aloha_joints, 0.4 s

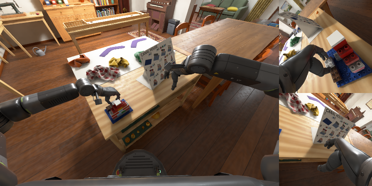R joints 96 55 -85 121 -117 75 -121, 471 -178 223, 0 0 -100, 99 17 0, 76, tips 15 2 125, 24 93 126, 6 92 125, -10 40 66, -22 39 60. L joints 71 56 -85 107 76 -44 -2, 462 165 59, 0 0 -100, -59 81 0, 32, tips 15 -21 124, 24 -68 126, 7 -68 125, -10 -43 56, -22 -42 50. Torso joints 281. Base. Head -1 48. Camera 96 -1 586, 64 -1 -77, -2 -100 0
[1.241, 0.969, -1.486, 1.869, 1.318, -0.768, -0.038, 0.33, 0.015, -0.021, 0.124, 0.024, -0.068, 0.126, 0.007, -0.068, 0.125, -0.010, -0.043, 0.056, -0.022, -0.042, 0.050, 1.668, 0.953, -1.490, 2.107, -2.034, 1.309, -2.106, 0.79, 0.015, 0.002, 0.125, 0.024, 0.093, 0.126, 0.006, 0.092, 0.125, -0.010, 0.040, 0.066, -0.022, 0.039, 0.060, 0.281, 0.000, 0.000, 0.000, -0.019, 0.831]

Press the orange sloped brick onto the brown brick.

[1.365, 1.001, -1.446, 1.933, 1.417, -0.885, -0.017, 0.43, 0.015, -0.019, 0.124, 0.024, -0.074, 0.126, 0.007, -0.075, 0.125, -0.010, -0.041, 0.064, -0.021, -0.040, 0.056, 1.671, 0.953, -1.488, 2.107, -2.030, 1.312, -2.106, 0.79, 0.015, 0.002, 0.125, 0.023, 0.092, 0.125, 0.006, 0.092, 0.125, -0.010, 0.040, 0.067, -0.021, 0.039, 0.060, 0.279, 0.000, 0.000, 0.000, -0.022, 0.830]
